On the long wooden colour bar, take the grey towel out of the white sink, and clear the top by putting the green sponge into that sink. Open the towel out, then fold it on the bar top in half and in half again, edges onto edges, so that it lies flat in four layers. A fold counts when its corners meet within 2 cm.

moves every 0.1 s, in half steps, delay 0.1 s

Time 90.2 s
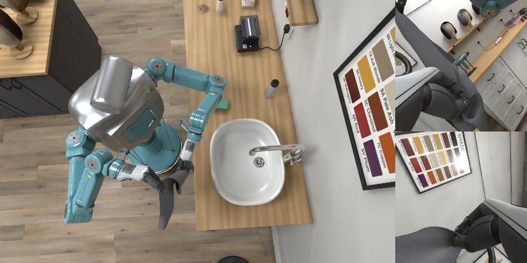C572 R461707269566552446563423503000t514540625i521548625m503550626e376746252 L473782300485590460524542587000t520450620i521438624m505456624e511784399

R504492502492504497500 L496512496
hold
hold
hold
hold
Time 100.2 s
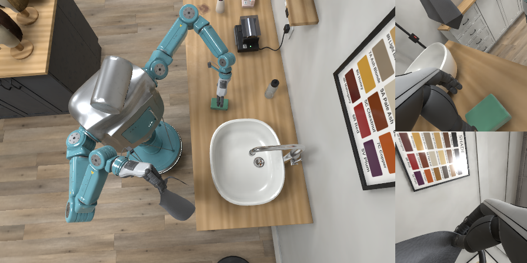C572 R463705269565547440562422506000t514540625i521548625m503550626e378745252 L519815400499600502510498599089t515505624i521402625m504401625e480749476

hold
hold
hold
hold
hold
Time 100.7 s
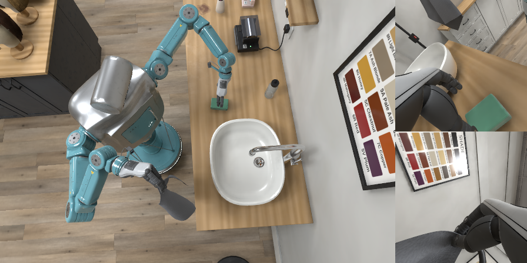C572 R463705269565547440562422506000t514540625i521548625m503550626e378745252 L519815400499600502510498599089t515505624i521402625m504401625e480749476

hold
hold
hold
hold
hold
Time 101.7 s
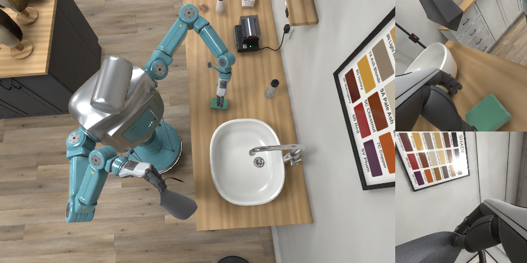C572 R463705269565547440562422506000t514540625i521548625m503550626e378745252 L519815400499600502510498599089t515505624i521402625m504401625e480749476

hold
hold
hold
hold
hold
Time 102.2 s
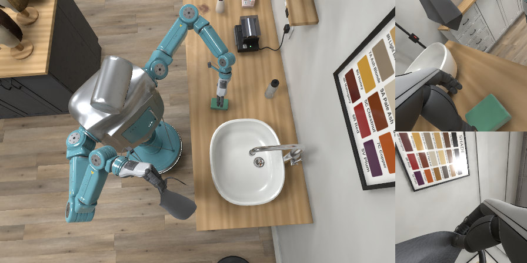C572 R463705269565547440562422506000t514540625i521548625m503550626e378745252 L519815400499600502510498599089t515505624i521402625m504401625e480749476

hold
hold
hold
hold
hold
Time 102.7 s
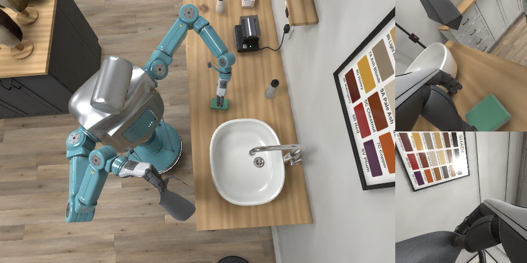C572 R463705269565547440562422506000t514540625i521548625m503550626e378745252 L519815400499600502510498599089t515505624i521402625m504401625e480749476

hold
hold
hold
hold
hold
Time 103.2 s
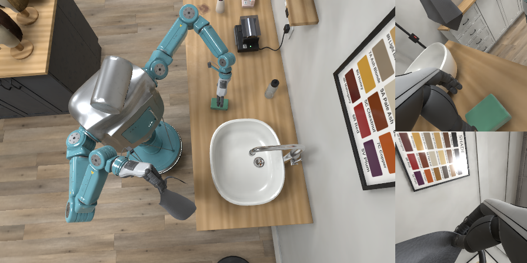C572 R463705269565547440562422506000t514540625i521548625m503550626e378745252 L519815400499600502510498599089t515505624i521402625m504401625e480749476

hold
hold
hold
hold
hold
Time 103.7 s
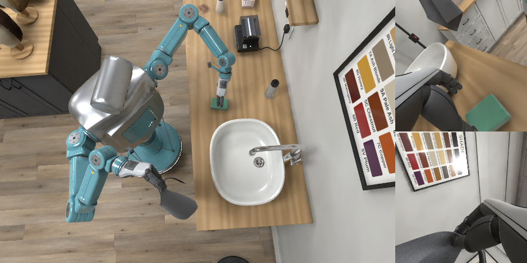C572 R463705269565547440562422506000t514540625i521548625m503550626e378745252 L519815400499600502510498599089t515505624i521402625m504401625e480749476

L500502500
L500514500
L500528500499502499500
L501542499
L500554497497502500500
L500554497
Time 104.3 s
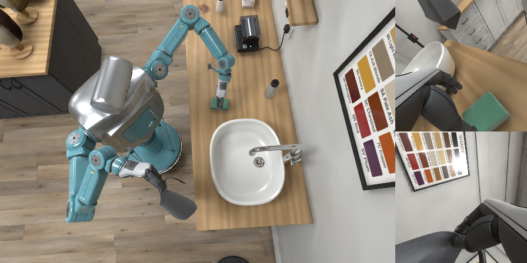C572 R462705269565547440562422506000t514540625i521548625m503550626e378745252 L519821400500600501511499599089t515505624i521402625m504401625e482750475

L500548500
L500542500
L500540500
L500538500
L500532500
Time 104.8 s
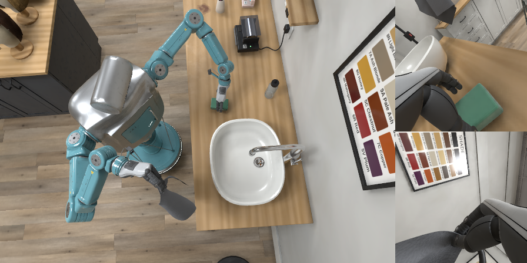C572 R462705269565547440562422506000t514540625i521548625m503550626e378745252 L519834399499600500511500599089t515505624i521402625m504401625e485754473

L500520500
hold
hold
hold
hold
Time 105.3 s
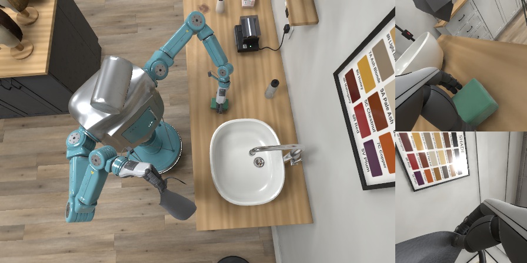C572 R463705269565547440562422506000t514540625i521548625m503550626e378745252 L519838400499600500511500599089t515505624i521402625m504401625e487756473

hold
hold
hold
hold
Lt500497500i500504500m500503500
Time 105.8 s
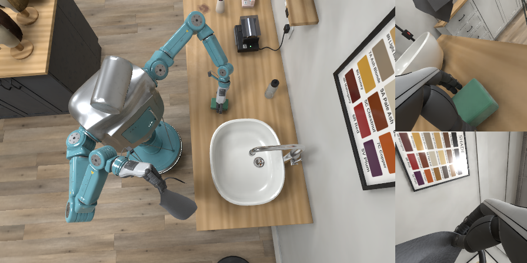C572 R462705269565547440562422506000t514540625i521548625m503550626e378745252 L519838400499600500511500599089t515505624i521402625m504401625e487756473

Lt500491500i500510500m500508500
Lt500488500i500513500m500512500
Lt500488500i500513500m500512500
Lt500490500i500506500m500511500
Lt500496500i500505500m500505500
Lt500496500m500504500
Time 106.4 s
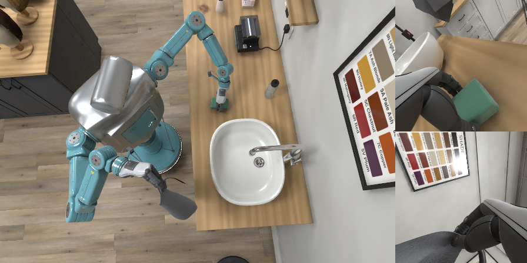C572 R463705269565547440562422506000t514540625i521548625m503550626e378745252 L519838400499600500511500599062t515492624i521416625m504414625e487756473

Lt500496500
hold
Lt501486499i500509499m500505499
Lt502472496i500518498m500510498
Lt503464492i500524496m500514497
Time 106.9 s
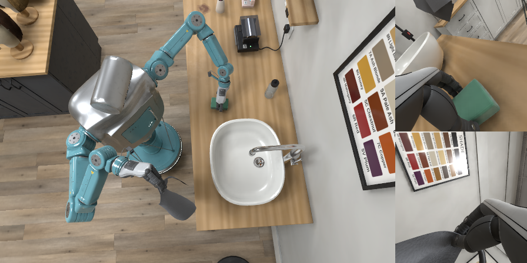C572 R463705269565547440562422506000t514540625i521548625m503550626e378745252 L519838400499600500511500599054t515489624i521420625m504419625e487756473

Lt502474494i500518497
Lt501486497i500512498m500510499
Lt500495499i500507499m500507500
Lt499497499i500505499
Lt499497500i500504500
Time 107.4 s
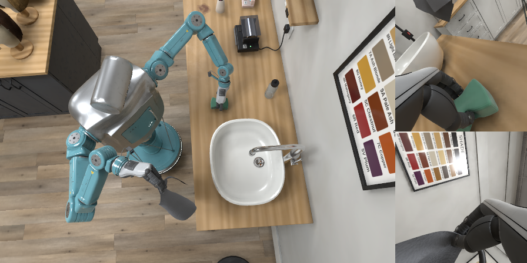C572 R462705269565547440562422506000t514540625i521548625m503550626e378745252 L519838400499600500511500599028t516473623i521432625m504428625e487756473

Lt500497500i500503500m500504500
Lt500497500i500503500
hold
Lt500495499i500503499m500504499
Lt500495499
L500498500m500503499
L500482497t500495500i500503500
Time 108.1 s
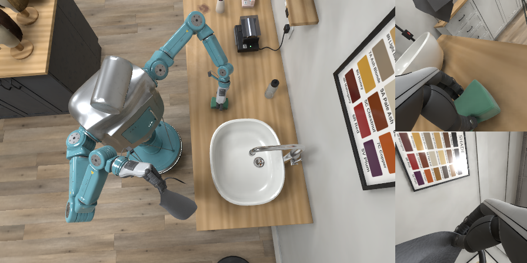C572 R462705269565547440562422506000t514540625i521548625m503550626e378745252 L519838399499600500511500599038t515482625i521429626m504428626e487756473

L500462494500498500500
L499438493
L501420489501498501500t500493499
L502406482501496501500
L502402472501494501500
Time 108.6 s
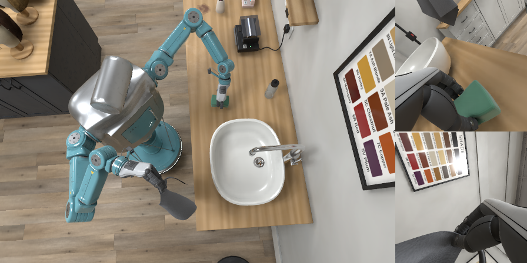C572 R462705269565547440562422506000t514540625i521548625m503550626e378745252 L519828398500600501510499599041t515485625i521429626m504428626e484752474

L503408452500492500500
L501422429499492501500
L502442412497490503500
L504458402494490503500
L506466398494490503500
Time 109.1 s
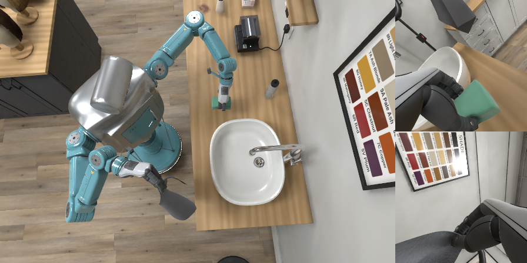C572 R462705269565547440562422506000t514540625i521548625m503550626e378745252 L519803383498600501503499600041t515485625i521429626m504428626e490757470

L509470396496488501500
L519480395494484500500e561562403
L527490395494480500500e549542402
L536502399495478497500
L540512400495478497500
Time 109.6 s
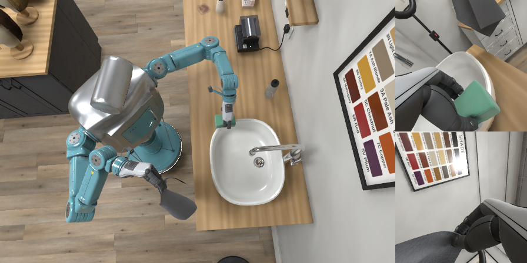C572 R463705269565547440562422506000t514540625i521548625m503550626e378745252 L523797355497600496490503599041t515485625i521429626m504428626e507775446

L542520403495478497500
L545524409495478497500
L537538427496482498500
L527554446497488497500
L517566468500494497500
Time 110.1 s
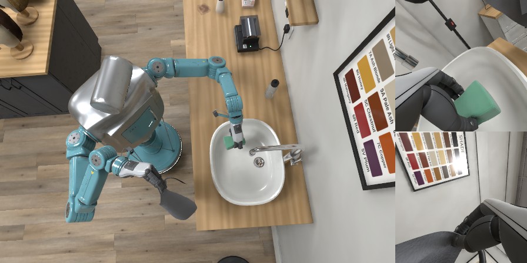C572 R463705269565547440562422506000t514540625i521548625m503550626e377745252 L534802331500600493471507595041t515485625i521429626m504428626e513782423

L508572485501500499500
L503574495503502500500
L501574499503504500500
L501574499
L500572500501502499500
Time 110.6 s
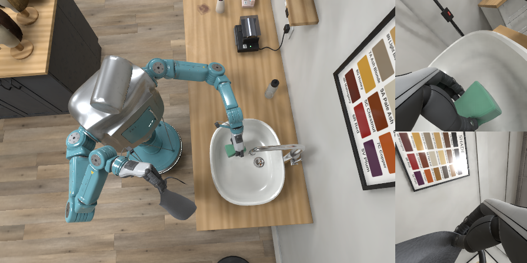C572 R462705269565547440562422506000t514540625i521548625m503550626e377745252 L536820326501600494470506595041t515485625i521429626m504428626e511789420

L500562500503502500500
Ri497476486 L500548500e497510500
L500526500
hold
hold
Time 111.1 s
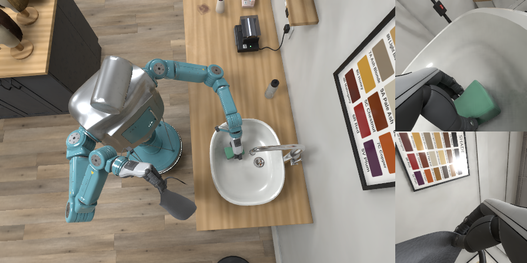C572 R463705269565547440562422506000t514540625i521548625m503550626e378745252 L536834326500600496471504596041t515484625i521429626m504428626e509793420

hold
hold
hold
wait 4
Lt500494499i500502499m500502499
Lt500501500i500494500m500494500
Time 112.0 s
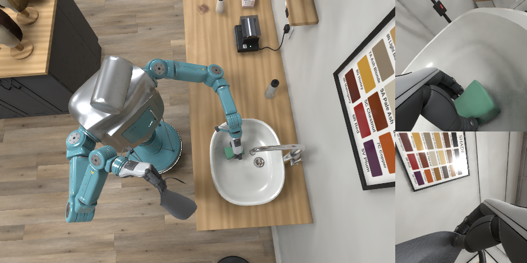C572 R462705269565547440562422506000t514540625i521548625m503550626e378745252 L536835326500600496471504596041t515484625i521429626m504428626e509793420

Lt500510500i500484500m500485500
Lt500513499i500481499m500482499
Lt500511500i499485499m500485499
Li500493499m500492499
Lt500502500i500498500m500498500
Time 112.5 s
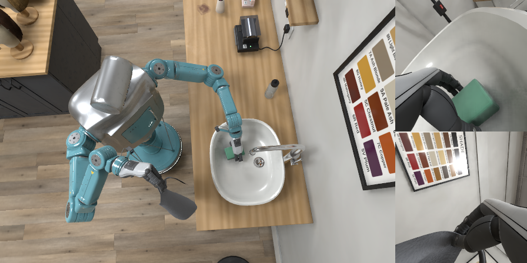C572 R463705269565547440562422506000t514540625i521548625m503550626e378745252 L536835326500600496471504596076t515499625i521407625m504407625e509793420

L500500500
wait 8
R500498500499494501500 L497482500499500501500
R499494499499488501500 L494462500498500504500
R497488497500482500500e478506493 L494438500498498507500e504488499
R499486496500474500500 L492424500495498510500e510474499
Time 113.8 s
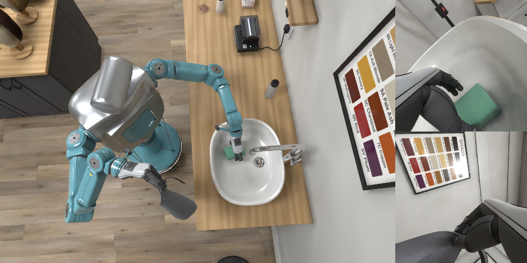C572 R463704269568547444562422510000t514540625i521548625m503550626e376746252 L536829326499600495471505596077t515499624i521407625m504407625e510792420

R497480494500468500500 L489414499494498511500
R496478496500466500500 L489412499494498511500
R496480496500464500500 L483414496494496511500
R497480494500462500500 L476418492495496512500
R497478494500464500500 L474432489492498521500
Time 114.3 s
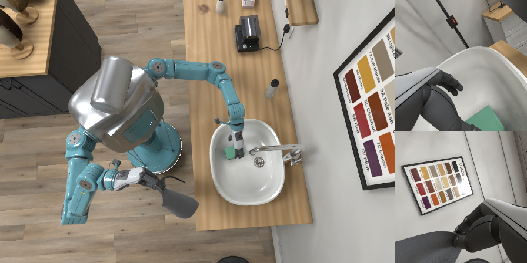C572 R462699269582547467556422528000t513540625i521547625m503550626e371749250 L532806325489599489468507594077t515499624i521407625m504407625e512785420

R500478494500464500500 L474448486490498528500
R502480496500466500500 L471462483488496532500
R500482497500468500500 L467468481487496533500
R499486499500474500500i497477487 L463470479485496535500
R500490500499482499500 L459472478485496535500
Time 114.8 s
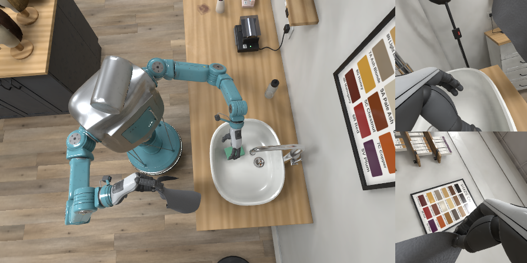C572 R462694269588547494545422543000t513540625i521547624m503550626e373750250 L523794320464591479463507593077t515499624i521407625m504407625e513783416

R501494499499490499500 L457476476485496535500
L459478475485496535500
L459482475487496533500
R499500501 L455486473487496533500
L451492472484496533500e490528498
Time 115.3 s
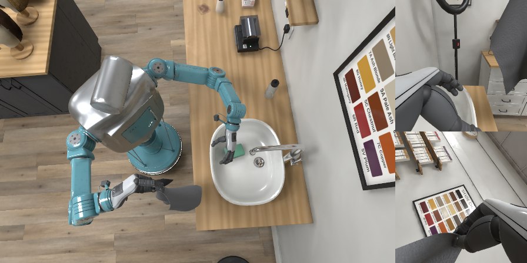C572 R463693269588547499542422546000t513540625i521547624m503550626e376750251 L512787314441574467458507590077t515499624i521407625m504407625e512788414

L448498469481496533500
L444504467481498533500
L444506467483498532500
L442508466483496532500
L444510464483496532500
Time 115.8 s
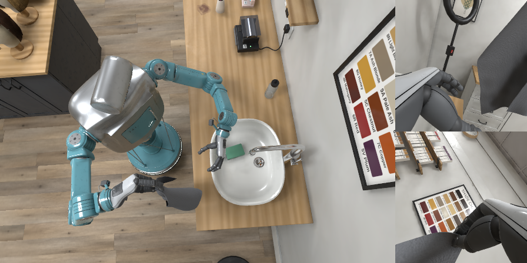C572 R462693269588547499542422546000t513540625i521547624m503550626e376750251 L495786304423545455453507588077t515499624i521407625m504407625e507798412

L447512467484496530500
L452510470484496527500
L460508476487498522500
L471506483492498515500
L485504492495498507500
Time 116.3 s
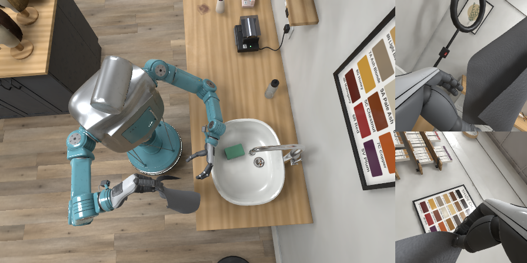C572 R462693269588547499542422546000t513540625i521547624m503550626e376750251 L483787297417520449449506586077t515499624i521407625m504407625e500810408

hold
L500500500
hold
hold
hold
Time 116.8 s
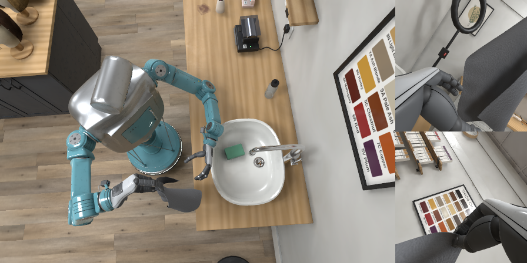C572 R462693269588547499542422546000t513540625i521547624m503550626e376750251 L481787296416516447448507585077t515499624i521407625m504407625e498812408

hold
hold
hold
hold
hold
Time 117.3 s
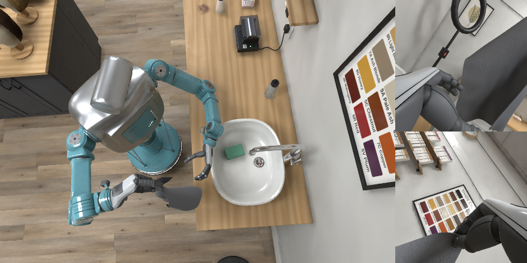C572 R462693269588547499542422546000t513540625i521547624m503550626e376750251 L481787296416516448448507585077t515499624i521407625m504407625e498812408

hold
hold
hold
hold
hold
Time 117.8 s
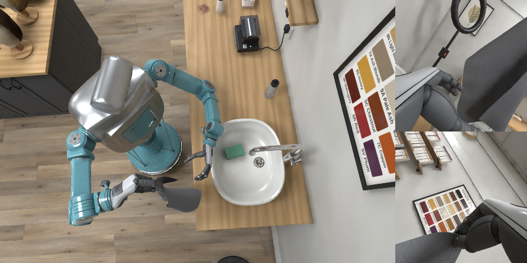C572 R462693269588547499542422546000t513540625i521547624m503550626e376750251 L481787296416516448448507585077t515499624i521407625m504407625e498812408

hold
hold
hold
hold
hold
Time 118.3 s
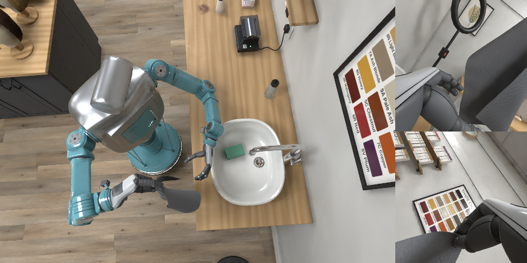C572 R462693269588547499542422546000t513540625i521547624m503550626e376750251 L481787296416516448448507585077t515499624i521407625m504407625e498812408

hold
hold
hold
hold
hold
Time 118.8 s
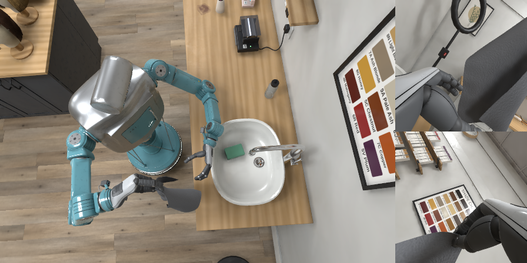C572 R462693269588547499542422546000t513540625i521547624m503550626e376750251 L481787296416516448448507585077t515499624i521407625m504407625e498812408

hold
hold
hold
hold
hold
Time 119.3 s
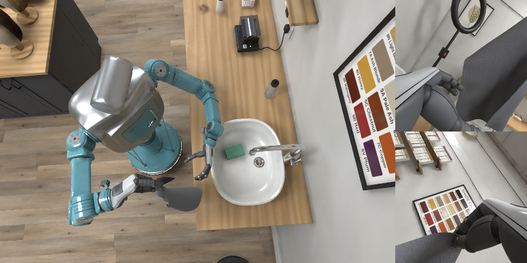C572 R462693269588547499542422546000t513540625i521547624m503550626e376750251 L481787296416516448448507585077t515499624i521407625m504407625e498812408

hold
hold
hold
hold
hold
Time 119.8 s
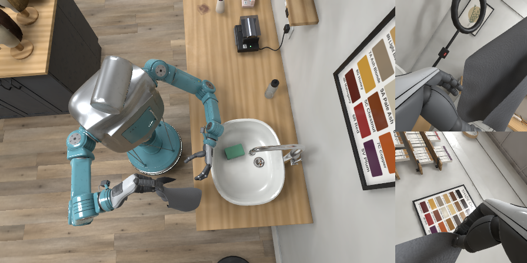C572 R462693269588547499542422546000t513540625i521547624m503550626e376750251 L481787296416516448448507585077t515499624i521407625m504407625e498812408

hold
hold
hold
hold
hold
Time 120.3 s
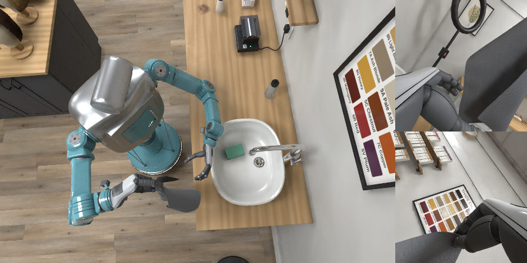C572 R462693269588547499542422546000t513540625i521547624m503550626e376750251 L481787296416516448448507585077t515499624i521407625m504407625e498812408

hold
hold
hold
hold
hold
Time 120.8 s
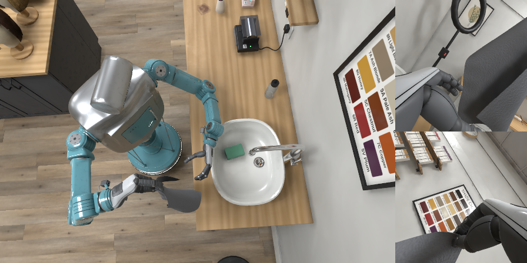C572 R462693269588547499542422546000t513540625i521547624m503550626e376750251 L481787296416516448448507585077t515499624i521407625m504407625e498812408

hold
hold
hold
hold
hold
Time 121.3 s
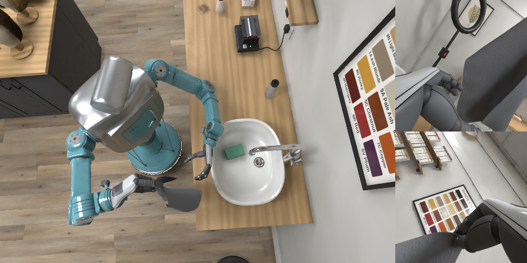C572 R462693269588547499542422546000t513540625i521547624m503550626e376750251 L481787296416516448448507585077t515499624i521407625m504407625e498812408

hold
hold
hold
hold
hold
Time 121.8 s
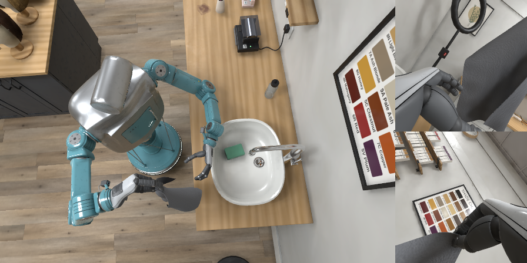C572 R462693269588547499542422546000t513540625i521547624m503550626e376750251 L481787296416516448448507585077t515499624i521407625m504407625e498812408

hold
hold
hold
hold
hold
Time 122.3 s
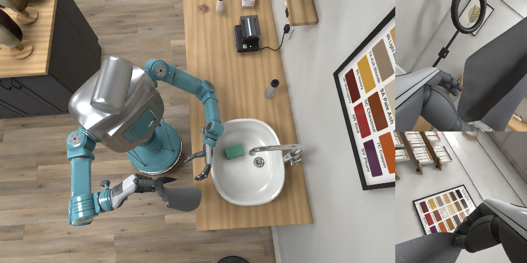C572 R462693269588547499542422546000t513540625i521547624m503550626e376750251 L481787296416516448448507585077t515499624i521407625m504407625e498812408

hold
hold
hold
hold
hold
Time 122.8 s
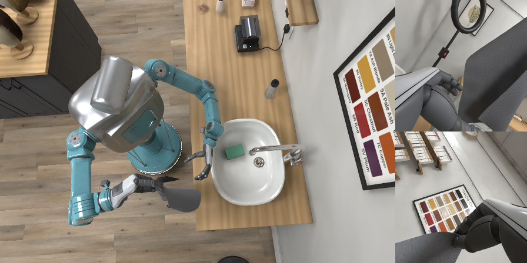C572 R462693269588547499542422546000t513540625i521547624m503550626e376750251 L481787296416516448448507585077t515499624i521407625m504407625e498812408

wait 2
Lt500498500i500502500m500501500
Lt500493500i500507500m500507500
Lt500488500i500512500m500512500
Lt500488500i500512500m500512500
Lt500494500i500506500m500507500
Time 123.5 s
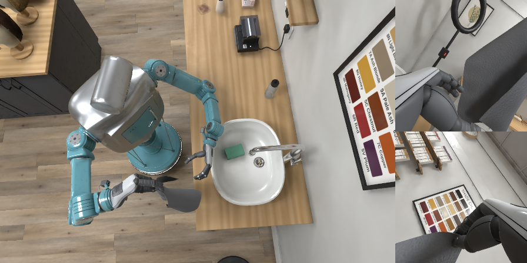C572 R462693269588547499542422546000t513540625i521547624m503550626e376750251 L481787296416516448448507585064t515493624i521414625m504413626e498812408

Lt501493500i500505500
Lt500501500i500501500m500501500
Lt500497500i500503500m500504500
Lt500488498i500509499m500506499
Lt500499500i500501500m500501500
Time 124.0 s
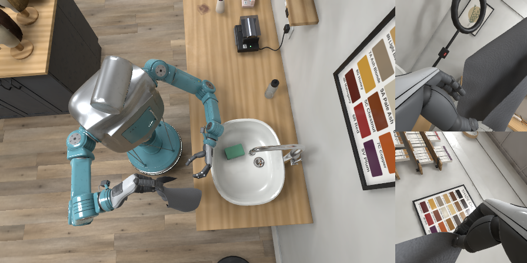C572 R462693269588547499542422546000t513540625i521547624m503550626e376750251 L481787296416516448448507585049t515485625i521422625m504421626e498812408

L499500499t500501500i500499500m500501500
L491502492500504503500m500499500
L480504483500508506500
L466506474497510508500
L456504469495510510500
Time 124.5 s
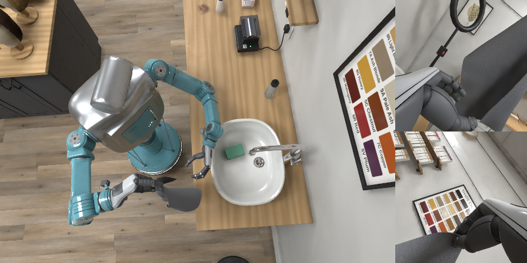C572 R462693269588547499542422546000t513540625i521547624m503550626e376750251 L479788294415514450450506587044t515483624i521424625m504424625e497812405

L458506471498508507500
L463504477501506504500
L466504480500502503500
L466504482
L466504482
